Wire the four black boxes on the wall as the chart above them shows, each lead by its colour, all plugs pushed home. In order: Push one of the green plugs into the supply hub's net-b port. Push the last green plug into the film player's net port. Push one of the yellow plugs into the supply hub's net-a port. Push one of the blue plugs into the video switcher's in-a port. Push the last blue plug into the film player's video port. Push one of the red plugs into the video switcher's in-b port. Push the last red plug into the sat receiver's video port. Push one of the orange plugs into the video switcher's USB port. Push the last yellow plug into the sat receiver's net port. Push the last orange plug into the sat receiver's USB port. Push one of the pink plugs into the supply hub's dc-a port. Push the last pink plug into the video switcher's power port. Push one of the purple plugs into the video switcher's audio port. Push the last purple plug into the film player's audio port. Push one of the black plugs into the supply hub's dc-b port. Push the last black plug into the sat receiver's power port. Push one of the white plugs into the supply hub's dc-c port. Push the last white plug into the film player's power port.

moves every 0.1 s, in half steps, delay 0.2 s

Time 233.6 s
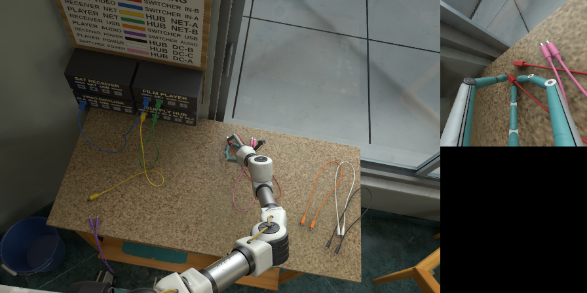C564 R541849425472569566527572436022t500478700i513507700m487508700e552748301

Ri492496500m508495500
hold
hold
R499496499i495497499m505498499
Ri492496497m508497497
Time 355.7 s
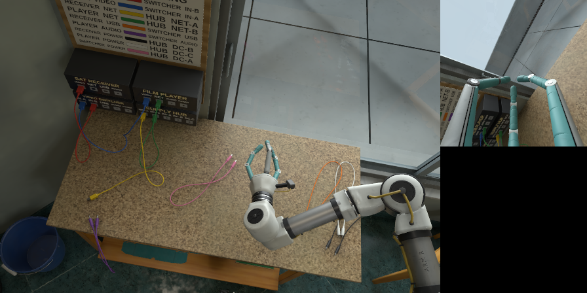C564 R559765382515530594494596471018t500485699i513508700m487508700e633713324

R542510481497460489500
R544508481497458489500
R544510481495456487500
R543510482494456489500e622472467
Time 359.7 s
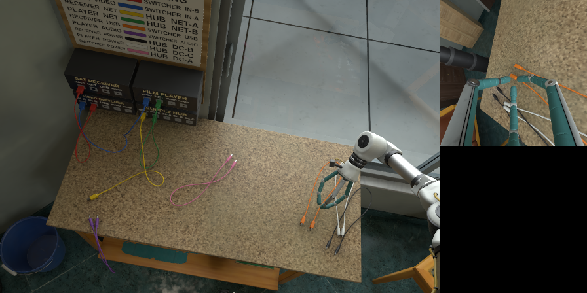C564 R626832355462575446540567563018t500485699i513508700m487508700e678739315

R501524496e477524498
hold
hold
hold
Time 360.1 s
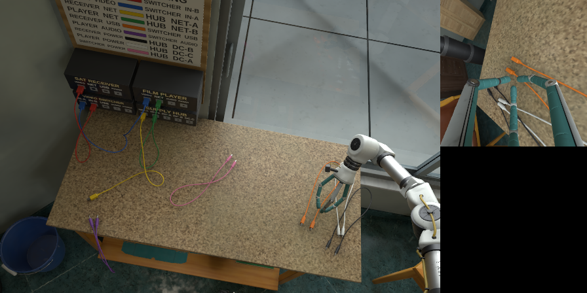C564 R628839354467575443538566565018t500485699i513508700m487508700e671746315

hold
hold
hold
Rt500493500
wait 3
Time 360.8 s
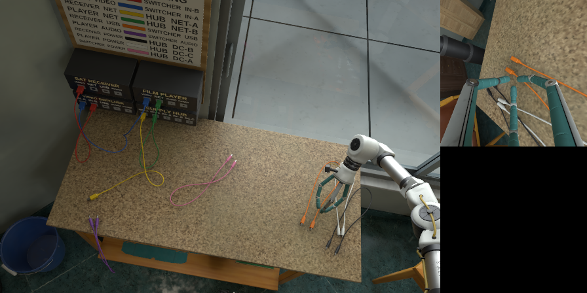C564 R628840354467575443538566565020t500481699i513508700m487508700e670746315

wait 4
R497498497
hold
hold
hold
R494500492500498500500
R489504485
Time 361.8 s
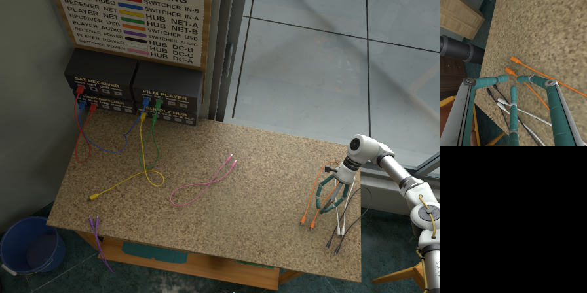C564 R628840354467575443538566565022t500478699i513508700m487508700e670746315

R482510475501496501500
R477516469501494501500
R476520464500492500500
R476522464500492500500
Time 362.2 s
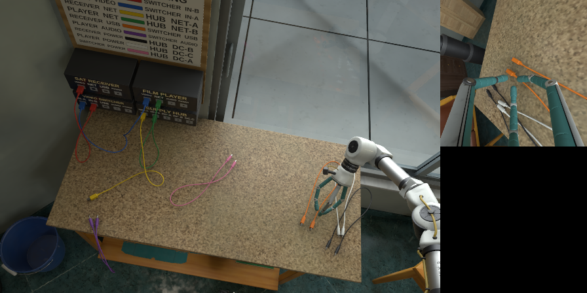C564 R626841351468575443536566566022t500478699i513508700m487508700e671746315

R480522471
R486522479
R491520486
R494520492
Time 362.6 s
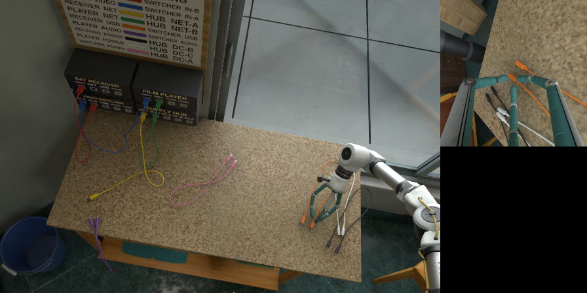C564 R623845346470575441534566567022t500478699i513508700m487508700e672747314

R495514493
R497510494
hold
hold
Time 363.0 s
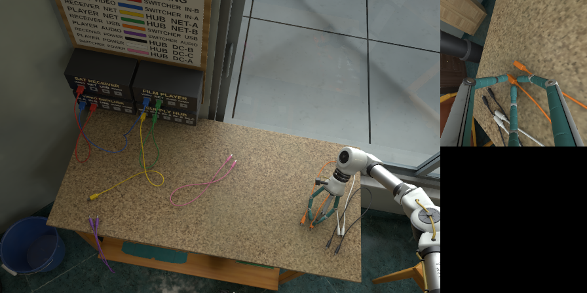C564 R622849345470575441533566567022t500478699i513508700m487508700e672749314

hold
Ri492496500m508495500
hold
hold
Ri495497499m505498499
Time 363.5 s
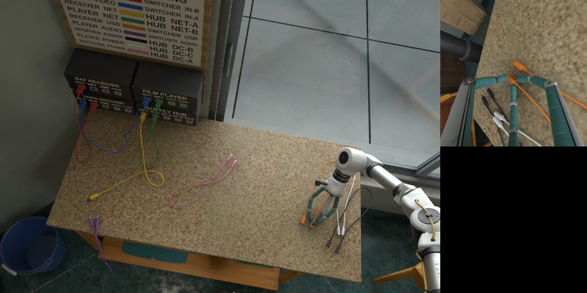C564 R622849345470575441533566567017t500478699i510506700m490506700e671750314

Ri493496497m508498497
Ri490496496m510498496
Ri488496495m512498495
Ri486498495m514498495
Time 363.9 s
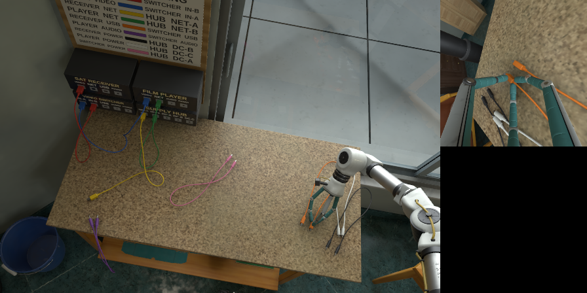C564 R622849345470575441533566567013t500478699i508503700m492503700e671750314

Ri484499494m515499495
hold
hold
Ri496501500m503501500
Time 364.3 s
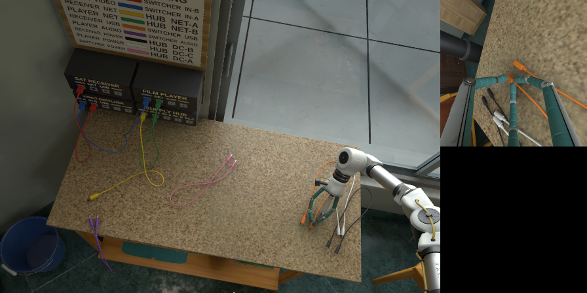C564 R622849345470575441533566567012t500478699i507502700m493503699e671750314

Ri495502500m504501500
Ri493502499m506501499
Ri490501498m509500498
Ri489499496m511498496
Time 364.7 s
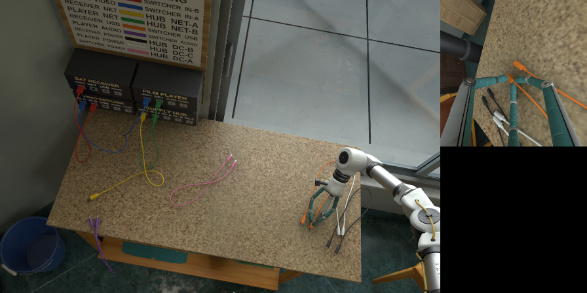C564 R622849345470575441533566567014t500478699i508504701m492504701e671750314

Ri487497495m514497495
hold
hold
Ri498498499m503499499
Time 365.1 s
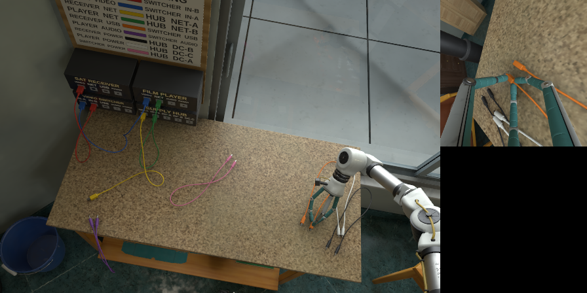C564 R622849345470575441533566567013t500478699i507504700m492504700e671750314

Ri496497498m505498498
Ri494497497m507497497
Ri492497496m509497496
Ri489498495m511498495
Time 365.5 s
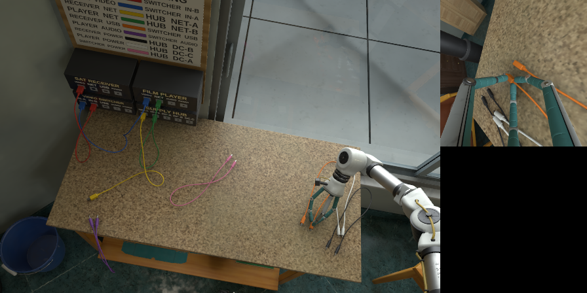C564 R622849345470575441533566567013t500478699i508503700m492503700e671750314

Ri487500495m513499495
R499494499
R499488499
R501476501
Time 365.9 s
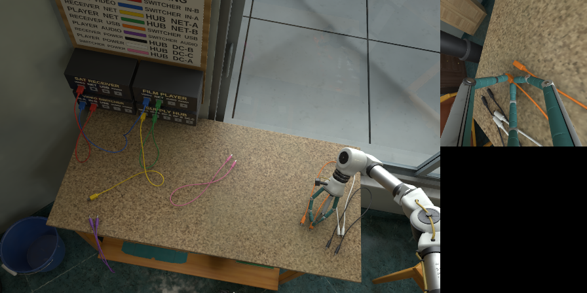C564 R622849345470575441533566567012t500478699i508502699m493502699e671750314

R502464504
R503452508
R503448511
R503452508
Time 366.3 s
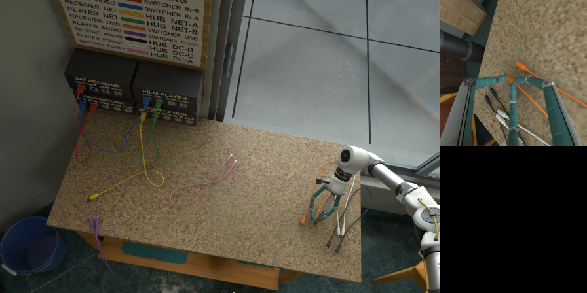C564 R622845345470575441534566567012t500478699i508503699m493503699e673748314

R502462507
R500476503
hold
hold
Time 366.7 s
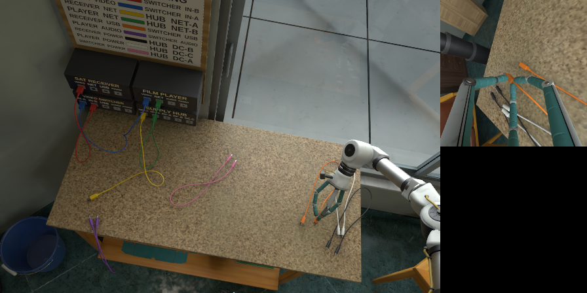C564 R623838347470575442534566568012t500478699i508503699m493503699e675743315

hold
R491484489500502500500
R483468477500506500500e528470496
R471444463500512500500
R462428449499516499500
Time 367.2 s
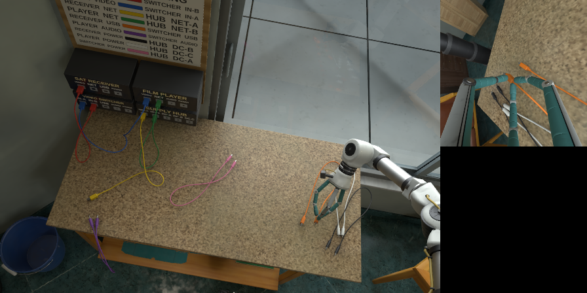C564 R623837347470575441534566567012t500478699i508503699m493503699e675742315

R455414443499520501500
R452406440499522501500
R453402441499524501500
R453400444499526501500e561446463
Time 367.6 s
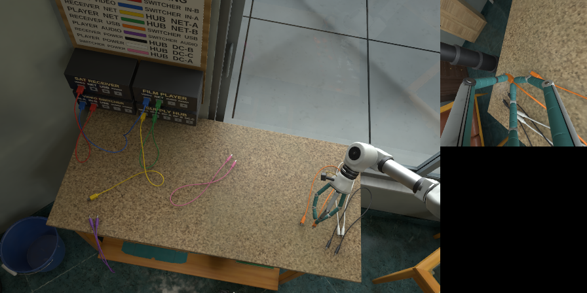C564 R617826340465575444540566564012t500478699i508503699m493503699e686732312

R458396457497530503500e556446462
R462392471497536503500
R465388482497542503500
R468386490497544503500
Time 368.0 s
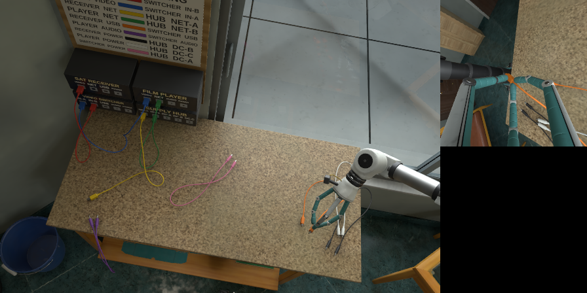C564 R609809331456575450549566557012t500478699i508503699m493503699e697722305

R470382494497544503500e547446451
R471382496497546503500e543446450
R473382497497546503500e537442450
R474382496497546503500
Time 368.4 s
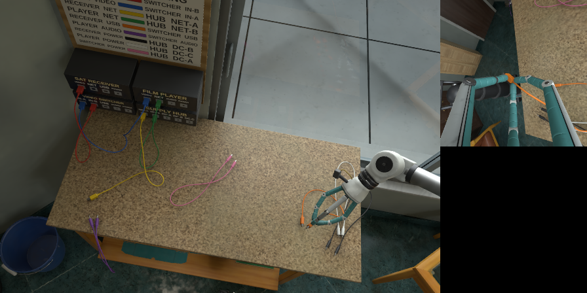C564 R603789329444574463561567542012t500478699i508503699m493503699e706713297

R476382497499546501500
R476382497500546503500
R477382498500544503500
R479382500499544504500e519440447
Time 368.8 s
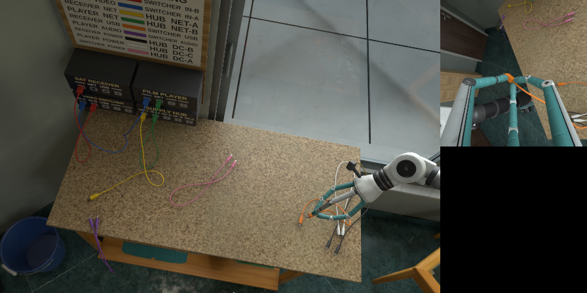C564 R598768330435573479570568523012t500478699i508503699m493503699e713702289

R482384499499544504500
R483384498500546503500
R483386498500544503500
R484392499499542501500
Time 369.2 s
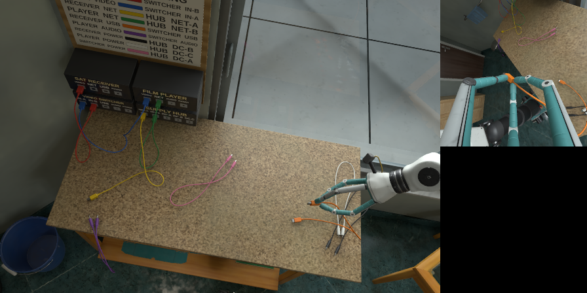C564 R594748332430572498572570503012t500478699i508503699m493503699e716691280

R487412499499534501500e495442458
R490434499500526500500e496454466
R493462499e499474477
Re502492489
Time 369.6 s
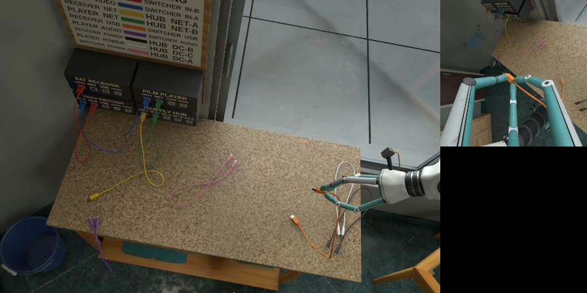C564 R592729333431571515569570484012t500478699i508503699m493503699e715679272

R496494499500502500500
hold
hold
hold
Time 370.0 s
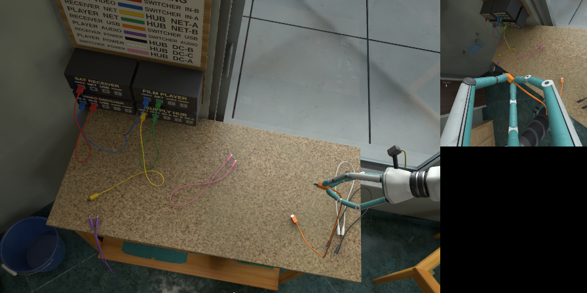C564 R592724334432571520568570480012t500478699i508503699m493503699e714675270

hold
hold
hold
B500503500
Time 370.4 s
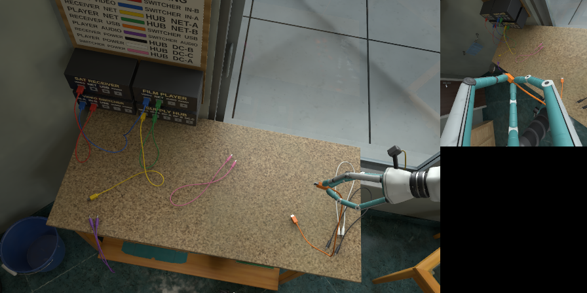C564 R592724333432571520568570480012t500478699i508503699m493503699e714674270

B500508500
B501516500
B501523500
B501529500
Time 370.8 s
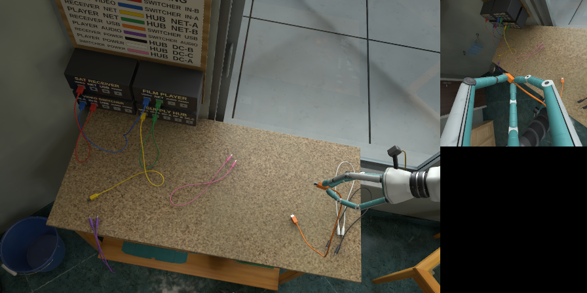C564 R591724333432571520568571480012t500478699i508503699m493503699e713674270

R487498499 B502535500
B502541500
B502547500
B502552500
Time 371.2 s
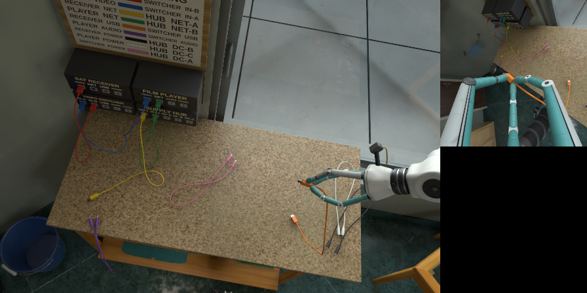C564 R579724335432571520568571480012t500478699i508503699m493503699e700673273

B503556500
B503560500
B503564500
B503567500
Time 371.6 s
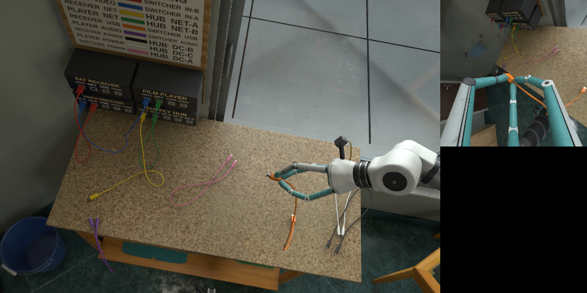C564 R557724339432571520568570480012t500478699i508503699m493503699e678673276

B503570500
B503572500
B504573500
B504573500
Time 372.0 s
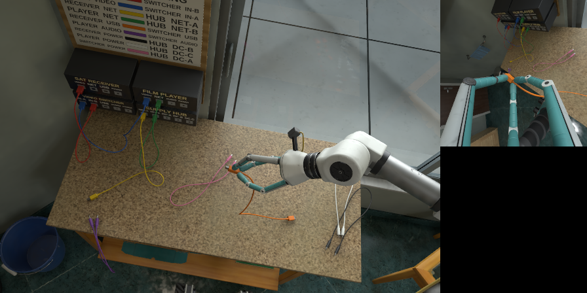C564 R528724344432571520568570480012t500478699i508503699m493503699e650674281

B503573500
B503572500
B503570500
B503568500
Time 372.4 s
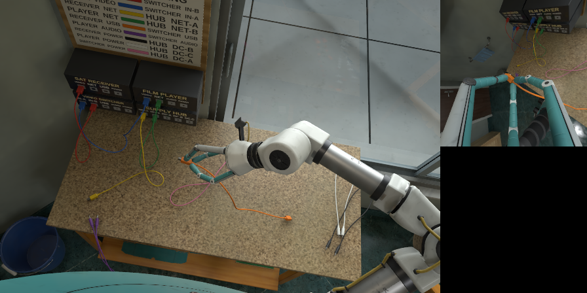C564 R497725349433571520568570480012t500478699i508503699m493503699e619674286

B503565500
B503561500
B503557500
B503553500
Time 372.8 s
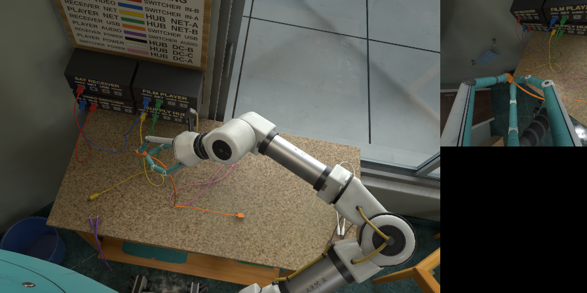C564 R467724354433571520568570480012t500478699i508503699m493503699e591674290

B502549500
B502543500
B502537500
B501531500
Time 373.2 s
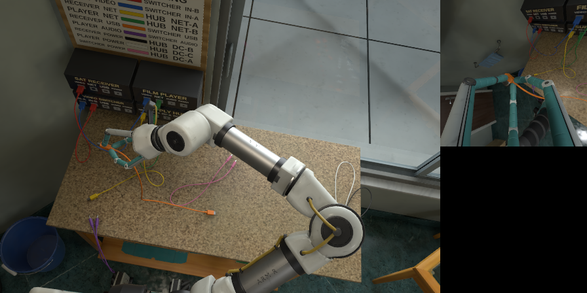C564 R445724358433571520568570480012t500478699i508503699m493503699e568675293

B501524500
B501517500
B500510500
hold
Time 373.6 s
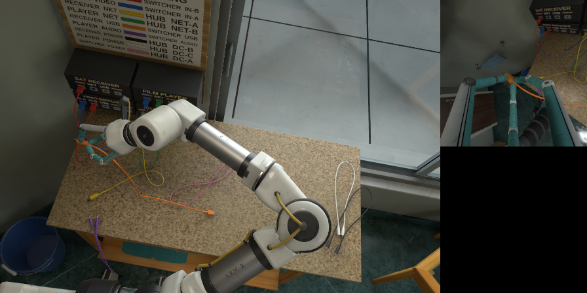C564 R430724360433571520568570480012t500478699i508503699m493503699e554675295

hold
hold
hold
hold
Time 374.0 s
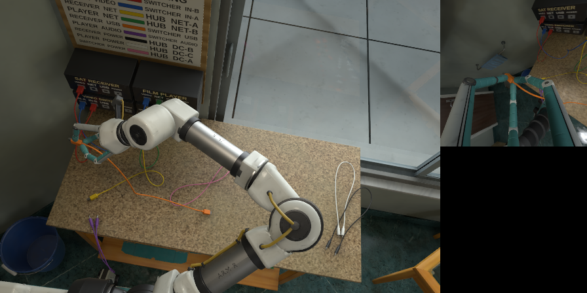C564 R428724360433571520568570480012t500478699i508503699m493503699e552675296

hold
hold
hold
R497498497
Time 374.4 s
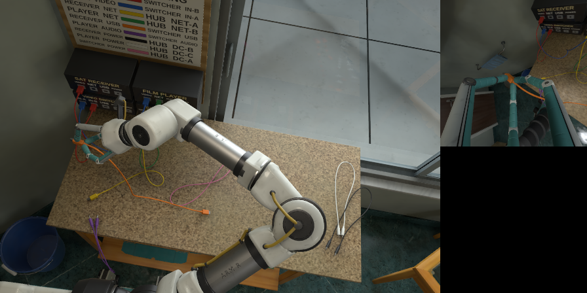C564 R429724360432571520568571480012t500478699i508503699m493503699e551675296

hold
hold
hold
hold
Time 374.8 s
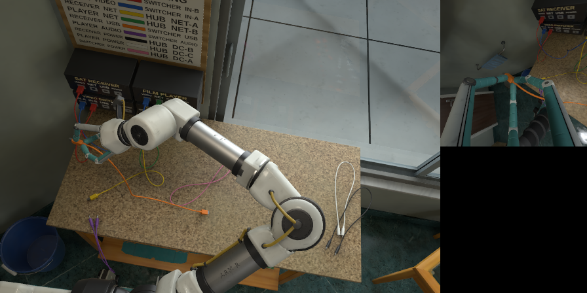C564 R429724360432571520568570480012t500478699i508503699m493503699e551674296

hold
hold
hold
hold
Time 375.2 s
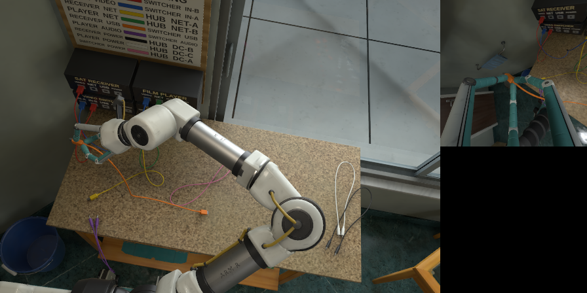C564 R429724360432571520568570480012t500478699i508503699m493503699e551674296

hold
hold
R490504502497506503500
R483510506496512507500
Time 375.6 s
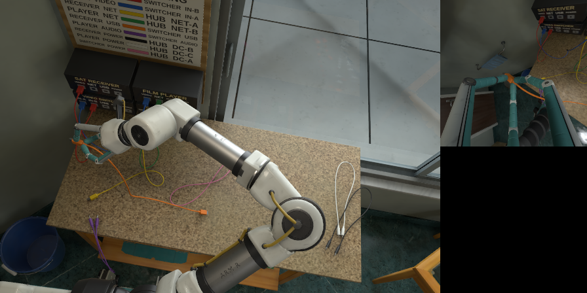C564 R429724360432571520568570480012t500478699i508503699m493503699e551675296

R474520511492520515500
R465526517491526519500
R464536522487532523500
R466542526486534525500
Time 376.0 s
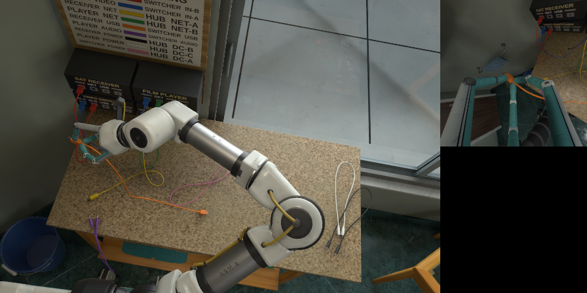C564 R426726361431569523564572474012t500478699i508503699m493503699e551675297

R469548528486534528500
R472552531486532528500
R475556531484530529500
R477556531483530531500
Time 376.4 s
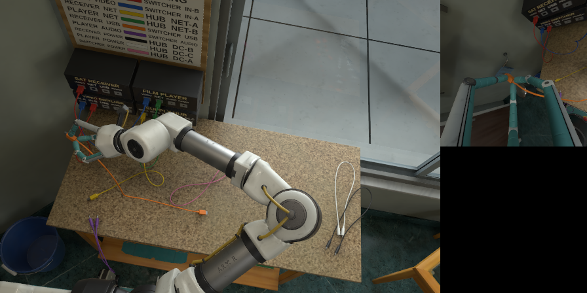C564 R421733366427561531546577457012t500478699i508503699m493503699e549675300

R479558529483530531500
R482560529485528532500
R484564529483528533500
R489568527483526533500
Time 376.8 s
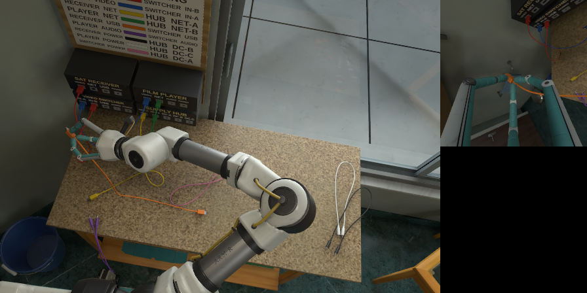C564 R416742373423551539522578442012t500478699i508503699m493503699e547679306

R491572527482526535500
R493576526482524535500
R493580526482524535500
R491580527483524536500
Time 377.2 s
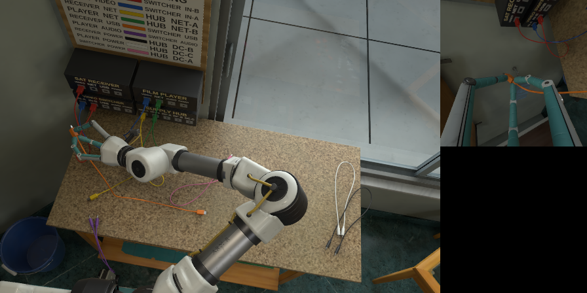C564 R414754379421540546497573432012t500478699i508503699m493503699e547690314

R491582527483522536500
R491582527482522538500
R493582526482520538500
R493582526482520538500
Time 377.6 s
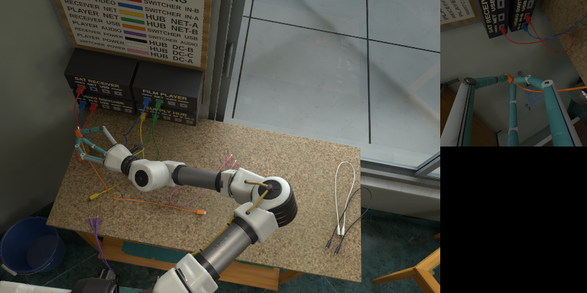C564 R413767385420529554472561426012t500478699i508503699m493503699e549715318

R491584524482520538500
R491584524482520538500e474638469
R490586526482518538500e469618475
R488584525482518538500e462596485
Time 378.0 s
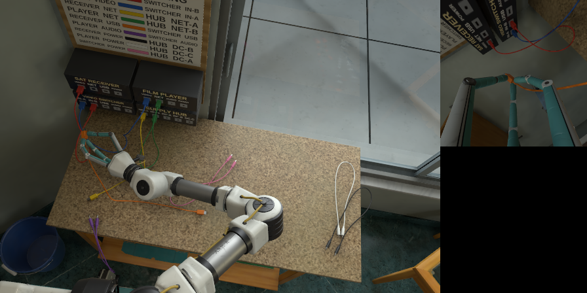C564 R412782390422518560451543424012t500478699i508503699m493503699e547743315

R490584526482516538500
R489580527482516538500
R493572534483514533500
R495562541484512529500
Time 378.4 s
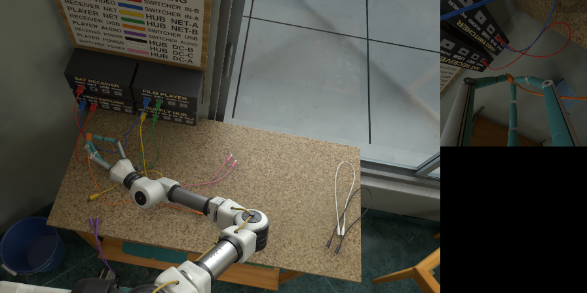C564 R411796396426507567435521427012t500478699i508503699m493503699e541762312

R501542555490508520500
R506524568495506512500
R509508576
R512502576499502501500
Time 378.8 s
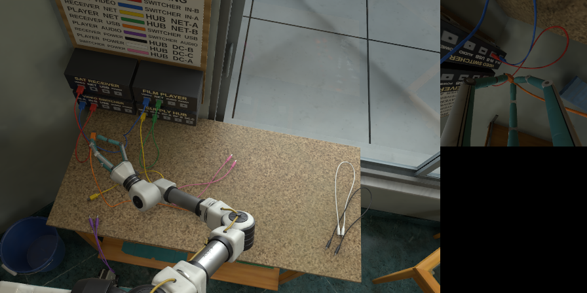C564 R411808404431501572428502431012t500478699i508503699m493503699e533770315

R510498563
R506496546
R504498525
R502496510499500499500
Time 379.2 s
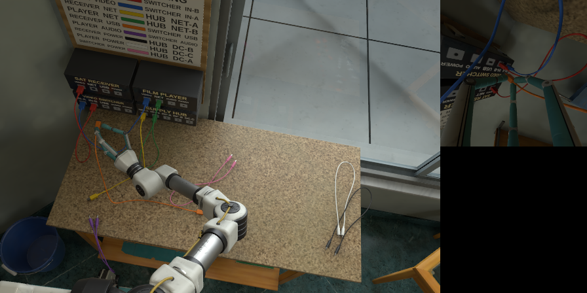C564 R413809417431499573427499431012t500478699i508503699m493503699e528766321

hold
hold
R497498497
hold
